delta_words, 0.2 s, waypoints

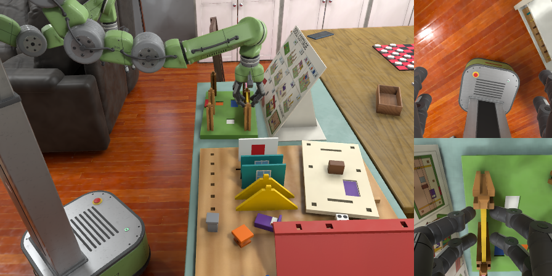R 117 566 1034, 0 99 16, -100 -1 5, 15, tips 18 -16 147, 18 16 147, -18 16 147, -18 -16 146. L -405 552 1365, 0 100 0, 82 0 -57, 126, tips 18 74 147, 18 -74 147, -18 -74 147, -18 74 147. Base. Camera 679, -2 57 82, 100 4 0

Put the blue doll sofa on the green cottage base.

R left 4 up 35 near 12 tipaway 0 open 1t500500500m500501500r500500500 L right 0 tipaway 0 B500500500
